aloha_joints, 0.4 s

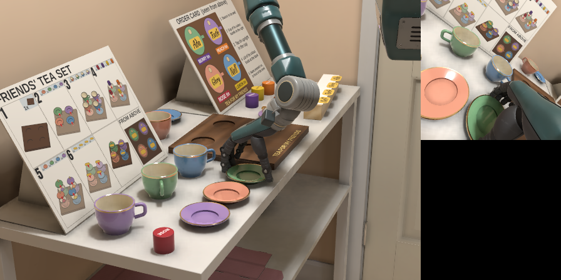R joints 82 28 -145 125 -164 83 -30, 363 -122 802, 3 0 -100, 94 -34 3, 92, tips 15 -9 124, 21 97 125, 4 98 125, -12 94 121, -28 92 108. Torso joints 767. Base. Camera 207 1291 1433, 15 -92 -36, -99 -16 -2
[1.424, 0.481, -2.538, 2.183, -2.858, 1.456, -0.526, 0.96, 0.015, -0.009, 0.124, 0.021, 0.097, 0.125, 0.004, 0.098, 0.125, -0.012, 0.094, 0.121, -0.028, 0.092, 0.108, 0.767, 0.000, 0.000, 0.000]

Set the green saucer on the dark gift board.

[1.453, 0.642, -2.420, 2.276, -2.834, 1.500, -0.684, 0.80, 0.015, -0.002, 0.126, 0.021, 0.093, 0.126, 0.004, 0.095, 0.125, -0.012, 0.094, 0.121, -0.028, 0.092, 0.109, 0.769, 0.000, 0.000, 0.000]
